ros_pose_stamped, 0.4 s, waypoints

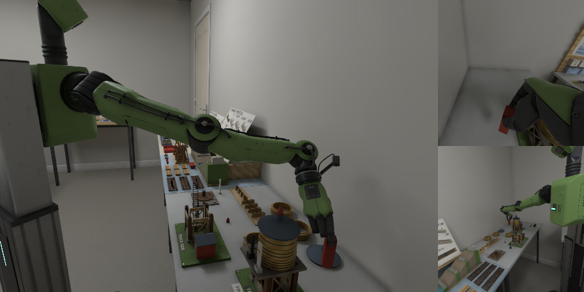R 248 -825 157, 7 -34 -94, -96 -27 3, 9, tips 15 30 124, 15 65 125, 7 44 68, -10 38 59. Base. Camera -346 -860 524, 82 51 -26, 54 -84 3
pose: {position: {x: 0.2478, y: -0.8251, z: 0.1572}, orientation: {x: 0.786, y: -0.592, z: 0.134, w: 0.117}}
gripper: {position: 0.0090}
thumb: {thumb_x: 0.0154, thumb_y: 0.0304, thumb_z: 0.1242}
index: {index_x: 0.0151, index_y: 0.0649, index_z: 0.1251}
middle: {middle_x: 0.0068, middle_y: 0.0441, middle_z: 0.0678}
ring: {ring_x: -0.0099, ring_y: 0.0377, ring_z: 0.0591}
base: {forward: 0.0000, left: 0.0000, turn_left: 0.000}

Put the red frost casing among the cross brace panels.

pose: {position: {x: 0.2476, y: -0.8249, z: 0.2595}, orientation: {x: 0.787, y: -0.591, z: 0.135, w: 0.116}}
gripper: {position: 0.0000}
thumb: {thumb_x: 0.0162, thumb_y: 0.0385, thumb_z: 0.1217}
index: {index_x: 0.0171, index_y: 0.0568, index_z: 0.1225}
middle: {middle_x: 0.0067, middle_y: 0.0441, middle_z: 0.0683}
ring: {ring_x: -0.0100, ring_y: 0.0379, ring_z: 0.0593}
